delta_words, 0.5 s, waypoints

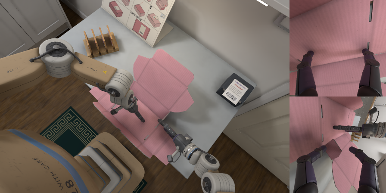R 110 751 137, -54 49 68, -43 -86 28, 61, tips 0 -39 146, 0 39 147. L -16 815 236, 18 98 11, -53 0 85, 126, tips 0 75 146, 0 -75 146. Base. Camera 1670, 4 94 34, 100 -4 0

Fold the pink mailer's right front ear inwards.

R left 38 down 15 near 117 tipaway 0 open 1t500500499i500500500 L left 1 down 7 near 1 tipaway 0 close 8t500487505i500516505 B500500500
